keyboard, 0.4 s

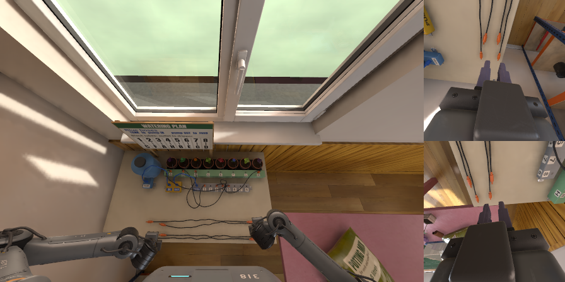R 233 832 -104, 21 98 2, -11 0 99, 20. L -285 833 -164, -21 98 1, -5 0 -100, 20. Base. Head 0 66. Camera 1017, 0 91 41, 100 0 0

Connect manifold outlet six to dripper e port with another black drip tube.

B -11 -8 -8.2
